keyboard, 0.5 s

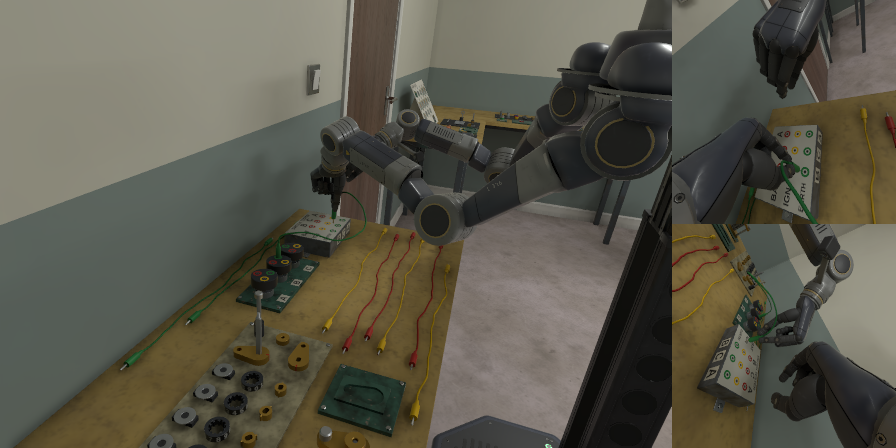R 56 376 1182, -60 80 1, -44 -32 -83, 8, tips 15 31 124, 16 63 125, 6 43 74, -10 41 66, -21 39 60. L 20 413 1061, 6 100 2, 27 0 -96, 0, tips 15 -38 125, 17 -54 126, 7 -45 64, -10 -42 57, -22 -41 52. Base. Camera 1333, 2 40 91, 100 -6 0

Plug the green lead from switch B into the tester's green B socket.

R> x1 L> f12 w1 i1 l1
